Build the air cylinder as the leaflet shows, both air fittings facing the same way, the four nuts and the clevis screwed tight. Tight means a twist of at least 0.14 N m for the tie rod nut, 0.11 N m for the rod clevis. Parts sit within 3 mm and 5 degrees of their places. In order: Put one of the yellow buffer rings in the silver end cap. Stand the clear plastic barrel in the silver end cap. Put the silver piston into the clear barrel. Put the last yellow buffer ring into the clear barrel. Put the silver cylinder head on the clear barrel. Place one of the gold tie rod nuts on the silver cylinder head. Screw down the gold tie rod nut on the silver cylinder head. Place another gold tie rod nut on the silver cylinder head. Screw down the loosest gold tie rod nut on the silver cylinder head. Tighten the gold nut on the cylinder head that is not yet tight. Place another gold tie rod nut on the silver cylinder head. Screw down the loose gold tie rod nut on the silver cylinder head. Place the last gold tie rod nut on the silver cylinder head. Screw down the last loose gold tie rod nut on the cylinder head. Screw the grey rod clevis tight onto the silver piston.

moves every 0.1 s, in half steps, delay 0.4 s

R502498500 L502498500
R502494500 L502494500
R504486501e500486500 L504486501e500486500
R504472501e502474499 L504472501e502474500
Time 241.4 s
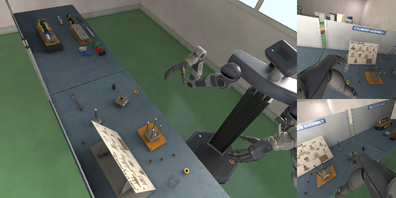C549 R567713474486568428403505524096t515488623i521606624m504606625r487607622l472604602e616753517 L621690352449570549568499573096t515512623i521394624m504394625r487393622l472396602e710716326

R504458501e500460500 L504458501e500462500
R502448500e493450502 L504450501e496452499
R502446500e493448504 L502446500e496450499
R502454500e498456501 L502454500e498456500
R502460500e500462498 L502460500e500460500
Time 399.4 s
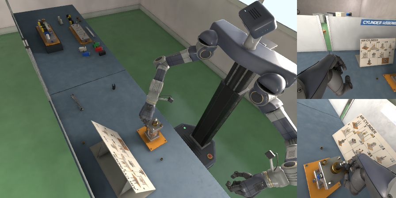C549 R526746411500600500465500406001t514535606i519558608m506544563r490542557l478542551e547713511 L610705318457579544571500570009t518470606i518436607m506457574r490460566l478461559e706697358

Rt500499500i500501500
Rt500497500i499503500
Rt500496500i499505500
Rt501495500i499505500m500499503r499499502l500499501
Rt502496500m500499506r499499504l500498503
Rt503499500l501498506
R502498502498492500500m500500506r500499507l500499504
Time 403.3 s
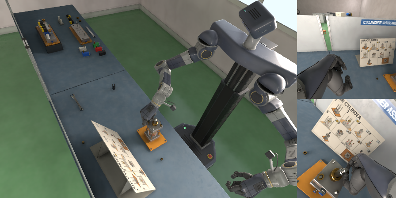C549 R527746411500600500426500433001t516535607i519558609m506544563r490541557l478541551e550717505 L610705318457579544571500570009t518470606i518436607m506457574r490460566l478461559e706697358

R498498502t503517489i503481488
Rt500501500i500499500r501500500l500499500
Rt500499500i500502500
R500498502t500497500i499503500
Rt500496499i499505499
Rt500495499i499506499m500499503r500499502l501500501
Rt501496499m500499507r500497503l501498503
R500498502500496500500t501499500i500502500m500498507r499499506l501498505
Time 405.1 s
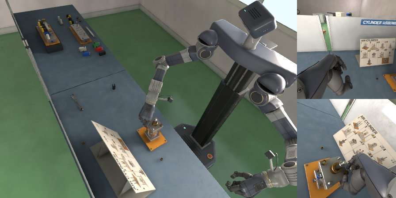C549 R526746411501600501471501404010t517529606i518564608m506544574r490540564l478540559e546712511 L609705318457579544571500570009t518470606i518436607m506457574r490460566l478461559e706697358

R475498521
R456500510
R458500488
R485500469e483484469
R523500471e491494478
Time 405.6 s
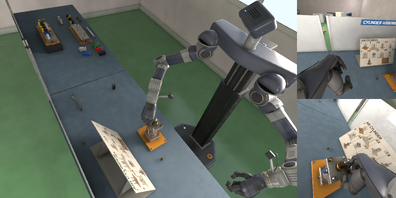C549 R529745413501600500480500402009t517530606i518565608m506544574r490540566l478539559e547712513 L610705318457579544571500570009t518470606i518436607m506457574r490460566l478461559e706697358

R545498488
R546498512t503501500
R533498527t509500500
R495498528t510500499
R461498516t503500499
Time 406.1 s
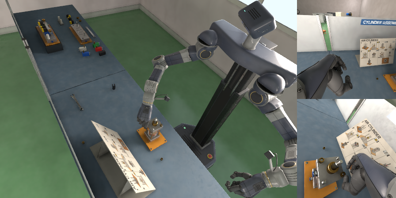C549 R524746409500600501479500402010t512529607i518565608m506544574r490540566l478539559e544709509 L609705318457579544571499570009t518470606i518436607m506457574r490460566l478461559e706697358

R462500492t499500500
R485502477
R521500479
R544498490e502502496
R544498508
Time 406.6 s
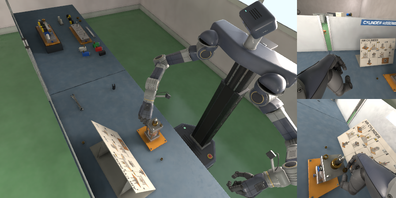C549 R524745413500600500480500402010t520530606i518565608m506544574r490540566l478539559e546711513 L610705318457579544571500571009t518470606i518436607m506457574r490460566l478461559e707697358

R523498523t504502498
R481498525t501501499
R455500514
R462500492
R489500477
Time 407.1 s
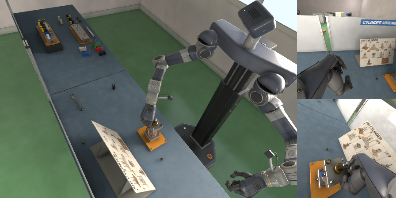C549 R529745411501600500480500402010t517529607i518564608m506544574r490540566l478539559e546711511 L609705318457579544571500570009t518470606i518436607m506457574r490460566l478461559e706697358

R525498479
R546496490
R542498502t503500500
R528498511t509500500
R516498511t511499501e500498508
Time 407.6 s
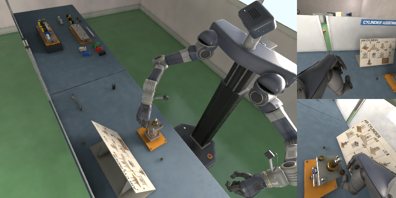C549 R523746410501600500480501402010t517530606i518565608m506544574r490540566l478539559e545710510 L609705318457579544571499570009t518470606i518436607m506457574r490460566l478461559e706697358

R498496508t509500500e496494504
Rt502500500e496494500
R492502502t499500500
R494502502t497500500
hold
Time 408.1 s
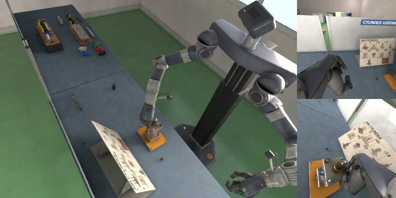C549 R528745411500600500480500402009t518530606i518564608m506544574r490540566l478539559e546711511 L610705318457579544571500570009t518470606i518436607m506457574r490460566l478461559e707697358

hold
hold
hold
hold
R502500502500470500500
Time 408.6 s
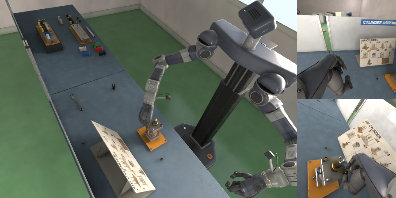C549 R526746411501600500480500402009t518530606i518564608m506544574r490540566l478539559e545710511 L609705318457579544571499570009t518470606i518436607m506457574r490460566l478461559e706697358

R502502502500440500500
R502502502498432500500
R504502500498436500500
R502498500498460500500
R502498502500484500500
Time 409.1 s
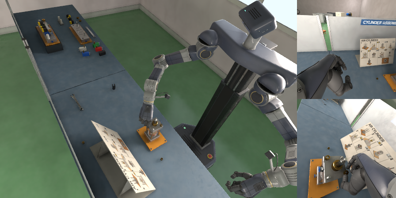C549 R526746411500600501495501400009t517530606i518564608m506544574r490540566l478539559e545709511 L609705318457579544571500570009t518470606i518436607m506457574r490460566l478461559e706697358

hold
hold
hold
hold
R500500502t500505500i500494499
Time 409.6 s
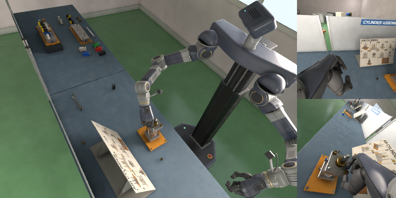C549 R527746410500600500533500406009t517530606i518564608m506544574r490540566l478539559e542706505 L609705318457579544571499570009t518470606i518436607m506457574r490460566l478461559e706697358

hold
Ri500495500
Rt500498500i501495500
Ri500495500
Rt500498499i500499499
Rt501513494i502489493m500500499r500501499l501500499
Rt503525486i505480484m500500497r500500497l501500497
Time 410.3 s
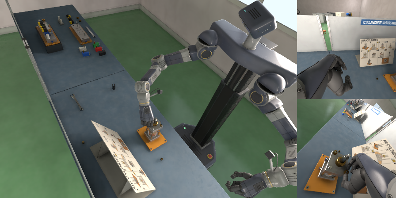C549 R526746411500600500533500406004t517533607i518559608m506544574r490540566l478539559e542706505 L609705318457579544571500570009t518470606i518436607m506457574r490460566l478461559e706697358

Rt505531478i507474477
Rm500500497r500500497
Rt505531476i507471474m500500497r500500497l501501498
Rm500500497l501501498
R502500502500512500500m500500497r500500497l500501498
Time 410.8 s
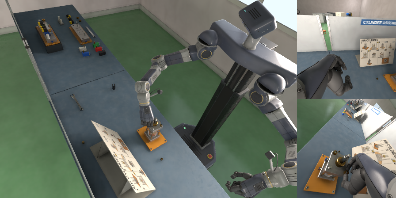C549 R527746410500600500533500406002t517533606i519557607m506544573r490540565l479539558e542706505 L609705318457579544571499570009t518470606i518436607m506457574r490460566l478461559e706697358

R502500502500536500500
R502500502500552500500i507470473m500500497r500501497l500500498e509510526
R500500502500556500500
R500500502502556500500m500500497l500501498
R500502500502556500500r499501498l500501498
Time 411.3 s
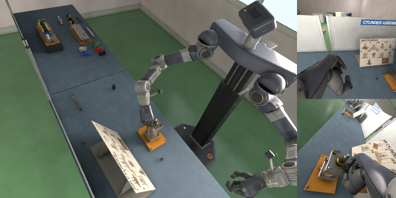C549 R526746411501600500530500404001t517535607i519558608m506544568r490540560l479540554e542706506 L609705318457579544571500570009t518470606i518436607m506457574r490460566l478461559e706697358

R498500500500556500500
R498500502500556500500m500501499r500501499
R496500502500544502500e504508492
R494502502500524502500t512529475m500501499r500502499
R494502502
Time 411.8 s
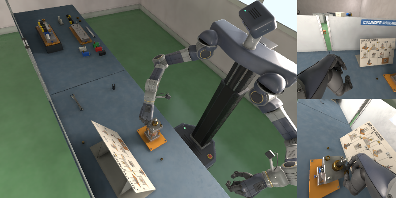C549 R527746411501600500480500402001t513535607i519559608m506544564r490541557l478541552e545710511 L610705318457579544571500570009t518470606i518436607m506457574r490460566l478461559e706697358

hold
R494502502502502500500
hold
hold
R494500502t508517489i502482489
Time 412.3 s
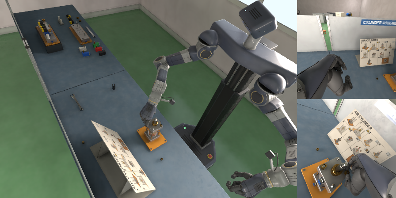C549 R527746411500600499452499412001t510536607i519559608m506545563r490543556l478542551e547712511 L610705318457579544571500570009t518470606i518436607m506457574r490460566l478461559e706697358

Rt500500499i500499500
Rt500498500i500502500
Rt499497500i499504500
Rt500496500i500505500
Rt502494501i499505500m500499503r500499502l500499501
Rt505496500m500499507r500496503l501497503
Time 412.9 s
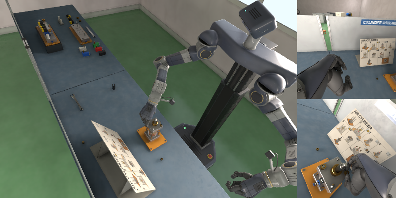C549 R527746411501600500452500412002t510535607i520558609m506545563r490543556l478542551e547712511 L609705318457579544571500570009t518470606i518436607m506457574r490460566l478461559e706697358

R502492504t506496499i499503499m500498507r500499505l500498505
R500464504t505498499i499502499m500499507r500499504
R500432502m500500505r500500507l500500503
R500410502t502500500i499501500r500499505l500501503
R504398496500504500500r500500504e465446478
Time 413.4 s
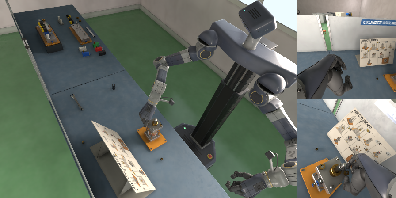C549 R526746411500600500452500413011t513528607i519565609m506544567r490541558l479539553e546712510 L609705318457579544571500570009t518470606i518436607m506457574r490460566l478461559e706697358

R519408473500518500500m500500501l501500502e464442450
R534426447500532500500r500500501e472446417
R547456426500544500500e487458389
R554486414500552500500l500500501e506468372
R556516412500554500500e524482373
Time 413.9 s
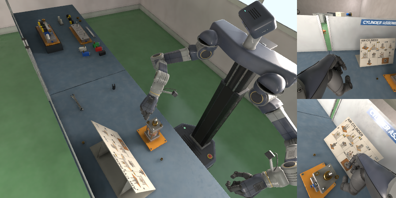C549 R527725410500600500449500414013t517527606i517567608m506544573r490540565l478540558e541704507 L609705318457579544571500570009t518470606i518436607m506457574r490460566l478461559e706697358

R552538420500550500500l500500501e537494386
R543564438500542500500e544512412
R532586453500532500500e545526438
R523598467500522500500e540534460
R517604477498516502500e537538474
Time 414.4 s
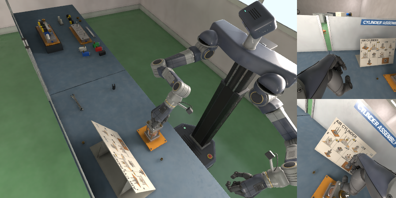C549 R540720388501600500417501444013t517527606i517567608m506543574r490540566l479539559e539693478 L609705318457579544571499570009t518470606i518436607m506457574r490460566l478461559e706697358

R515606481498514502500e537536478
R517604479498514500500e539532474
R517602481500514500500e543528470
R515598483500512500500e545526470
R511588486498510500500e543522476
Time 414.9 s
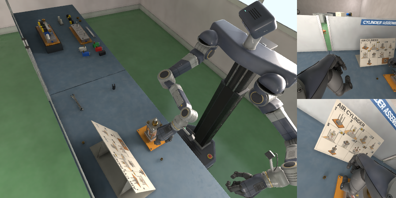C549 R547742377501600501406501465013t517527606i517567608m506543574r490540566l479539560e550700462 L609705318457579544571499570009t518470606i518436607m506457574r490460566l478461559e706697358

R506574492e535516482
R504542500498502500500
R502512502
hold
hold
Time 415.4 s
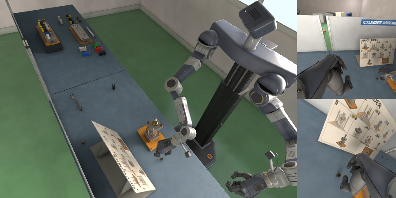C549 R551772371501600501403501478013t517527606i517567608m506543574r490540566l479539560e562708455 L609705318457579544571499570009t518470606i518436607m506457574r490460566l478461559e706697358

hold
R502516504500502502500
R502530504500504502500
R502532504
R500524504
R500512504
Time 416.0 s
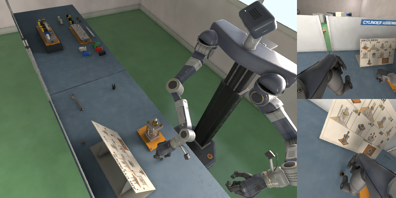C549 R551776371501600500402501478013t517527606i517567608m506543574r490540566l479539560e564709454 L609705318457579544571499570009t518470606i518436607m506457574r490460566l478461559e706697358

hold
hold
R500500502t500504500i500496500
R500502502t500505500i500495500
R502502502
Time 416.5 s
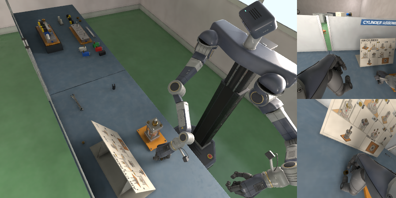C549 R551783371500600500402500480013t517527606i517567608m506543574r490540566l479539560e568710453 L609705318457579544571499570009t518470606i518436607m506457574r490460566l478461559e706697358

R502502504i500495500
Ri500495500
Rt500501500i500495500
Rt500503500i500495500
Rt500501500i500499500
R502494502t501501499i501498498r500500499l500500499
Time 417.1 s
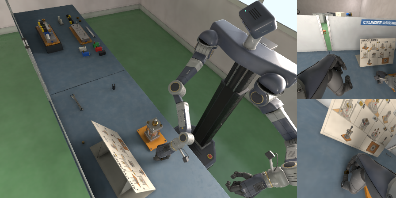C549 R551783371500600500402500480006t517532606i518562608m506543574r490540566l479539560e568711452 L609705318457579544571499570009t518470606i518436607m506457574r490460566l478461559e706697358

R504470506t501503498i501496497m500500497r500500497l500500497
R507442514t501505497i501494496l501500497
R524436537i501495497m500500497r500500497
R541442562t500505498i501493497m500500497r500500497l501501498e464508540
R551448574500502500500m500500497r500500497l500500498
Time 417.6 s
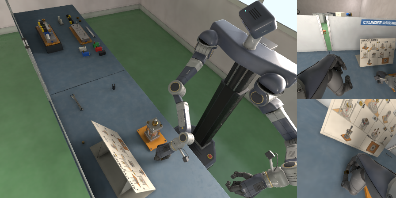C549 R551783371500600500402500480003t517532607i518558608m506543574r490540566l479539560e568711453 L609705318457579544571500570009t518470606i518436607m506457574r490460566l478461559e706697358

R553450576m500500497r500500497l500500498
R553450574m500500497r500500497l500500498
R551450576502502500500e489510530
R547452580m500500497r500501497l500501498e489508530
R540456586e491510534
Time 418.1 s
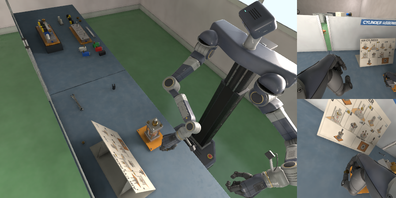C549 R559768382500600499402499480002t518534606i518557608m507543569r490540561l479540555e559712462 L609705318457579544571499570009t518470606i518436607m506457574r490460566l478461559e706697358

R526464593502502500500e490514546
R506470594502504500500m500501498r499501499l500501499e476500551
R472474585e461486562
R441476569502504498500e461482572
R420472541m500501499r500501499l500501499e465476565
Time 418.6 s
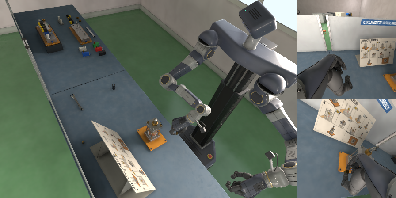C549 R572755403500600499402499481002t518534606i518557608m507544565r491541558l479540553e556716473 L609705318457579544571499570009t518470606i518436607m506457574r490460566l478461559e706697358

R409468514502502500500e468470547
R404468498e473468531
R408470490e477468523
R422482489500502500500e483476515
R440498493e489486512
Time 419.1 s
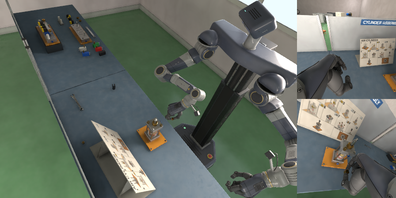C549 R562747422500600499401500484002t518534606i518557608m507545563r490542557l478542551e548713490 L609705318457579544571500570009t518470606i518436607m506457574r490460566l478461559e706697358

R466502499
R488500501
hold
hold
hold
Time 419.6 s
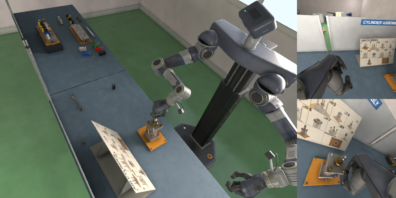C549 R540742420501600501401501485003t518534606i518557608m507545563r490542556l478542551e542707497 L609705318457579544571499570009t518470606i518436607m506457574r490460566l478461559e706697358

R502506502
R502514502498500502500
R500516502
R500514504500504500500
R502510504500524500500
R502504502500546500500
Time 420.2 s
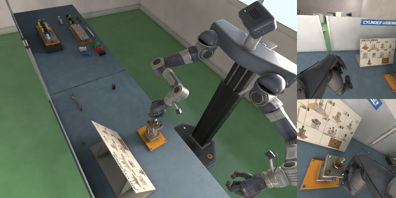C549 R538742420500600500401500485003t518534606i518557608m507545563r490542556l478542551e542707497 L609705318457579544571499570009t518470606i518436607m506457574r490460566l478461559e706697358

R502502502500558500500e514510445
R504502500500562498500e491468442
R504502500500562498500e465414440
R502500502500558500500e464402444
R502500502500538500500e479432465
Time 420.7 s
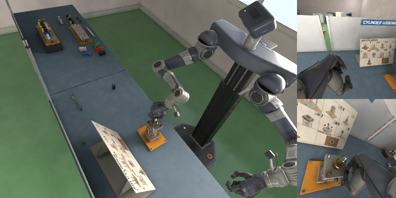C549 R538745420499600500400499503003t518534606i518557608m507545563r490542556l478542551e544710493 L609705318457579544571500570009t518470606i518436607m506457574r490460566l478461559e706697358

R502500502500516500500
Re494482496
hold
R500500502e496488498
hold
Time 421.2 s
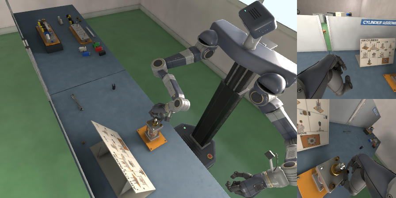C549 R539746420499600500414499551003t517534606i518558608m507545563r490542556l478542551e539694479 L609705318457579544571499570009t518470606i518436607m506457574r490460566l478461559e706697358

hold
Rt500504498i501494497r500501500
Rt500501499i500498499
Rt500499500i500501500r500499500
Rt500497500i500502500r500499500
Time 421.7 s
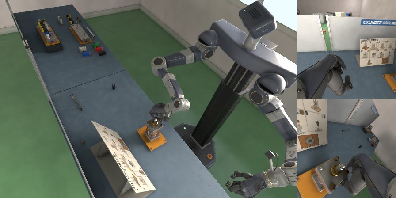C549 R539746420499600500415499553003t518534606i518558608m507545563r490542556l478542551e538690479 L609705318457579544571500570009t518470606i518436607m506457574r490460566l478461559e706697358

Rt500496501i500504500
Rt500495501i499504500
Rt500498500i499504500m500499502r500500502l500499501
Rm500498506l500499503
R502498504500496500500m500498507r500499506l501498505
R502498502500480500500t500501500m500499507r500499504l501497504e490474508
R500498502498464500500m500500506l501498505e479444517
R498498504500456500500r500500502l500499504e479440521
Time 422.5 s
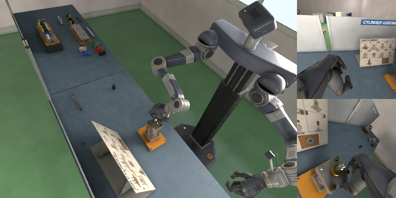C549 R539746420499600500415500553010t517529607i518563608m507545563r490542556l478542551e538690479 L609705318457579544571499570009t518470606i518436607m506457574r490460566l478461559e706697358

R498500502500458500500r500500502
R496500490500474500500r500500502
R499498480m500500501r500500502
R509498482r500500502
R518500497r500500502e503496488
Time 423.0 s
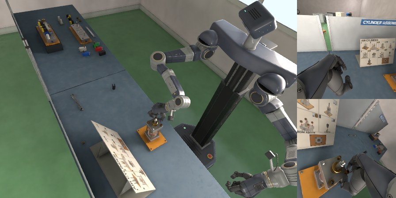C549 R539746420499600500405499532009t518530606i518564608m507543573r490541562l479539558e535682482 L609705318457579544571499570009t518470606i518436607m506457574r490460566l478461559e706697358

R519500527
R512498549
R490500546
R469498521i501497498
R469498485i500499499
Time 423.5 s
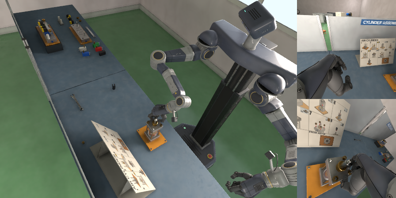C549 R540746416500600500402499520009t518530606i518564608m507543574r490541565l478539559e535680480 L609705318457579544571499570009t518470606i518436607m506457574r490460566l478461559e706697358

R484500457e505494468
R510500458
R527498479t505502499
R531500519
R516498549
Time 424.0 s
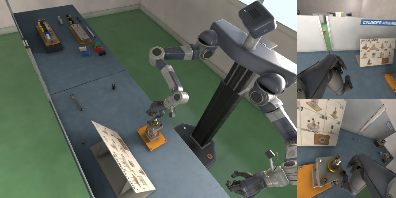C549 R537746422500600500402500521010t515529607i518564607m507543574r490541566l478539559e533680486 L610705318457579544571500570009t518470606i518436607m506457574r490460566l478461559e706697358

R492500550t499500500
R471498523e493490526
R469498483e498488496
R484500455e505496468
R512500458t503501500e510504460
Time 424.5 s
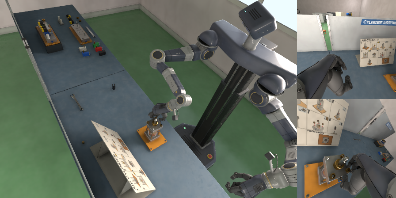C549 R541746420499600500402499520010t518530606i517566608m507543574r490541566l478539559e534680484 L609705317457579544571499570009t518470606i518436607m506457574r490460566l478461559e706697358

R529498475t509501500e509508468
R529500515e500504502
R518498547t501500500e493500530
R492500550t499500500e490496538
R471498527
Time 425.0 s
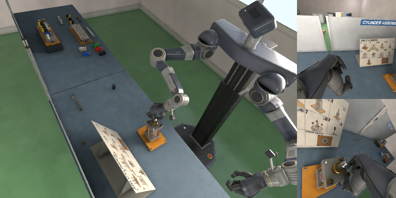C549 R537746418499600500402499520010t515529607i518564608m507543574r490541566l478539559e534679482 L610705318457579544571500570009t518470606i518436607m506457574r490460566l478461559e706697358

R469498487
R484500455
R512500456
R529500471t509500499
R529500513500500500500t505501499e500500500
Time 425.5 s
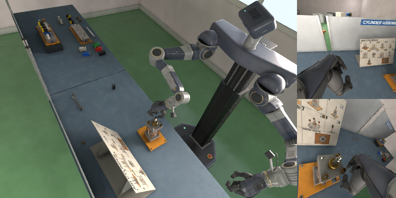C549 R538746423499600500402500521009t518530607i518564608m507543574r490541566l478539559e533679487 L609705318457579544571500570009t518470606i518436607m506457574r490460566l478461559e707697358

R518498547t501500500e493496528
R492498550e490494538
R473498527e493494530
R469498487e500496496
R484500457e508500464
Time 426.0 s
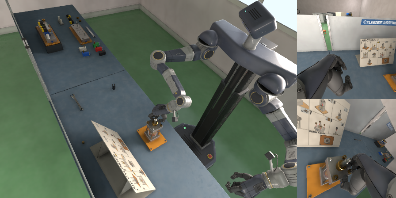C549 R540746417499600499402499520009t518530606i518565608m507543574r490541566l478539559e535680481 L609705317457579544571499570009t518470606i518436607m506457574r490460566l478461559e706697358

R510500456e510504460
R529500471t508501499e509508468
R529502515e500502500
R518498547
R490498552
